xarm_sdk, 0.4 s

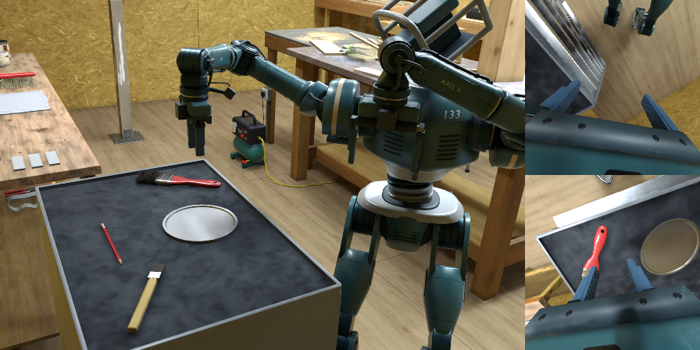R 302 -524 124, 1 1 -100, 76 65 2, 51. L 410 -73 195, 0 0 -100, 0 100 0, 110. Camera 1396 -26 584, -88 -26 -41, -30 95 2
right.set_servo_cartesian([301.5, -524.0, 123.6, 179.1, 0.1, 130.9])
right.set_gripper_position(394)
left.set_servo_cartesian([410.1, -72.5, 194.6, -180.0, 0.0, -179.9])
left.set_gripper_position(850)

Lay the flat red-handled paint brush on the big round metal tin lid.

right.set_servo_cartesian([265.5, -558.8, 63.2, 179.4, -0.1, 100.6])
left.set_servo_cartesian([410.0, -72.6, 195.1, -180.0, 0.0, -179.9])
